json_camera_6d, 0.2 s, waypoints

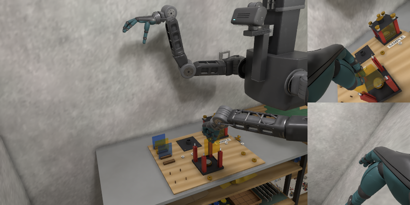R -100 -350 1145, -49 84 22, -84 -39 -38, 96, tips 15 -12 123, 21 106 124, 4 106 125, -13 107 122. L 290 187 1087, 7 89 45, 29 41 -86, 0, tips 15 -38 124, 24 -51 125, 6 -51 125, -10 -43 56. Base. Camera 830, -10 -91 -39
{"right": {"position": [-0.100, -0.350, 1.145], "rotation": [0.234, 0.368, -0.900, -0.838, -0.393, -0.378], "gripper": 0.096, "thumb": [0.015, -0.012, 0.123], "index": [0.021, 0.106, 0.124], "middle": [0.004, 0.106, 0.125], "ring": [-0.013, 0.107, 0.122]}, "left": {"position": [0.290, 0.187, 1.087], "rotation": [0.954, -0.194, 0.227, 0.289, 0.410, -0.865], "gripper": 0.000, "thumb": [0.015, -0.038, 0.124], "index": [0.024, -0.051, 0.125], "middle": [0.006, -0.051, 0.125], "ring": [-0.010, -0.043, 0.056]}, "base": [0.000, 0.000, 0.000]}

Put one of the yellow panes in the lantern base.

{"right": {"position": [-0.100, -0.350, 1.145], "rotation": [0.234, 0.368, -0.900, -0.838, -0.393, -0.378], "gripper": 0.096, "thumb": [0.015, -0.012, 0.123], "index": [0.021, 0.106, 0.124], "middle": [0.004, 0.106, 0.125], "ring": [-0.013, 0.107, 0.122]}, "left": {"position": [0.291, 0.194, 1.090], "rotation": [0.955, -0.192, 0.227, 0.288, 0.411, -0.865], "gripper": 0.000, "thumb": [0.016, -0.050, 0.119], "index": [0.022, -0.044, 0.123], "middle": [0.005, -0.046, 0.122], "ring": [-0.010, -0.043, 0.055]}, "base": [0.000, 0.000, 0.000]}
